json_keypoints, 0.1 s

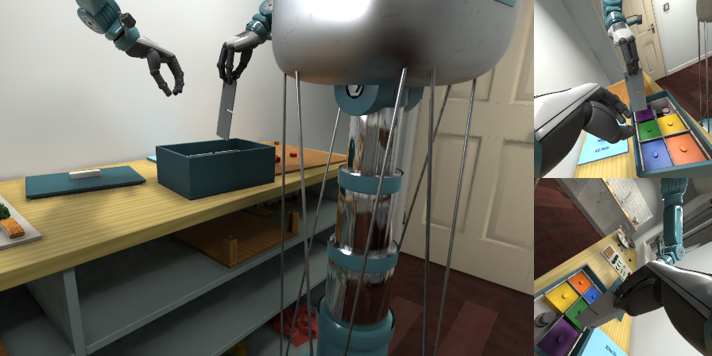R 416 82 1077, 16 19 -97, -16 97 17, 0, tips 16 42 124, 24 54 125, 7 53 125. L 444 235 1048, -24 -24 -94, -35 93 -15, 14, tips 16 -32 125, 24 -61 125, 6 -61 125. Base. Camera -415 565 1068, 78 -57 -27, -59 -81 2
{"right": {"points": [397.2, 59.0, 1193.5, 417.5, 72.2, 1075.6, 414.3, 91.7, 1078.9], "thumb": [15.6, 41.9, 123.6], "index": [23.9, 53.5, 125.5], "middle": [6.7, 53.3, 124.9]}, "left": {"points": [472.8, 264.5, 1161.4, 438.6, 251.2, 1045.9, 450.4, 219.8, 1051.0], "thumb": [15.6, -32.1, 124.5], "index": [23.8, -60.9, 124.9], "middle": [6.1, -61.0, 125.2]}, "base": [0.0, 0.0, 0.000]}

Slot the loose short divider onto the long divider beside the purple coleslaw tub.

{"right": {"points": [366.9, 43.9, 1187.3, 403.5, 63.1, 1074.2, 398.8, 82.2, 1077.7], "thumb": [24.1, 87.7, 89.2], "index": [16.7, 26.6, 110.3], "middle": [3.5, 29.1, 108.7]}, "left": {"points": [473.0, 264.5, 1161.4, 438.8, 251.3, 1045.8, 450.6, 219.8, 1050.9], "thumb": [15.4, -31.7, 124.4], "index": [23.7, -61.7, 125.0], "middle": [6.0, -60.4, 125.1]}}
